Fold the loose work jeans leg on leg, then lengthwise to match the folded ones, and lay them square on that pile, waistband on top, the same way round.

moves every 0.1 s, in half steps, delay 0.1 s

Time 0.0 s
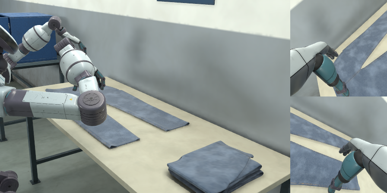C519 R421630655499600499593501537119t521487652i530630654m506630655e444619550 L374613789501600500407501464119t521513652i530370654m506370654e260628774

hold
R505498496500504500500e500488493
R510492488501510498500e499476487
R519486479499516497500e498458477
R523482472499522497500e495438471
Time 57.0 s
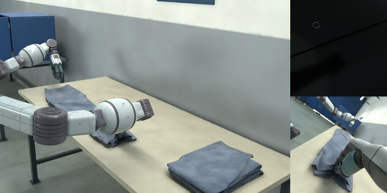C519 R466674608483596523444471577000t521544653i529563655m506563653e414618502 L335659814507599490441512580050t522477654i530407655m506407655e251638764

R491456511
R491454513e500482500
R491454513
R491454513
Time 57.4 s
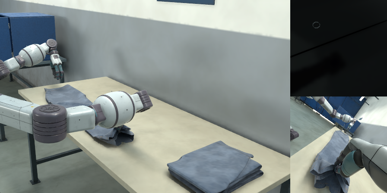C519 R464665611483596523444471577000t521544653i529563655m506563654e414616501 L336659814507599490441512580050t522477654i530407655m506407655e251638764

R491458511
R491460511
R493466510
R496476507
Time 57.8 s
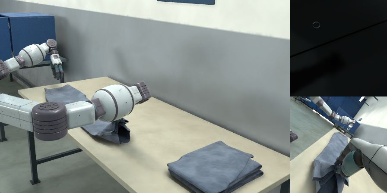C519 R462656613483596523444471577000t521544653i529563655m506563654e414614502 L335659814507599490441512580050t522477654i530407655m506407655e251638764

R498488503
hold
hold
R498490503
R492480509498500499500
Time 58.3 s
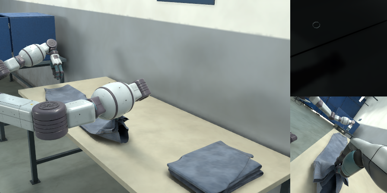C519 R462654614483596523444471577000t521544653i529563655m506563654e415613502 L335659814507599490441512580050t522477654i530407655m506407655e251638764

R488472514498500496500
R486468517496500495500e504482508
R484464521495500497500e507480512
R482460524495500497500e505482511
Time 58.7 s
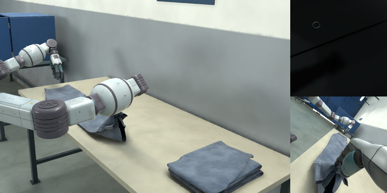C519 R460649616484596522443473578000t521544653i529563655m506563654e415611503 L335659814507599490441512580050t522477654i530407655m506407655e251638764

R479458529495500497500e507484514
R476450532495500497500e508482517
R474452536493500496500e510478521
R469452540493500493500
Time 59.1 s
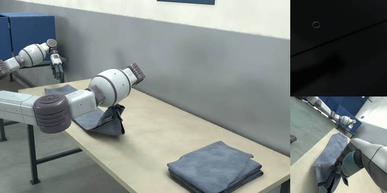C519 R456640622487597518442478579000t521544653i529563655m506562654e416608506 L335659814507599490441512580050t522477654i530407655m506407655e251638764

R467456543493500493500
R467458543493500496500
R469464544492500494500
R466468547490500493500e512468537
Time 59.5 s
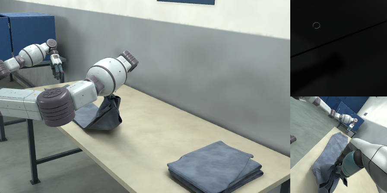C519 R449631630491599513442484580000t521544653i529563655m506562654e419603511 L335659814507599490441512580050t522477654i530407655m506407655e251638764

R463468550489500491500
R460468553488500490500
R459470555488500490500
R458474556488500490500e512464554
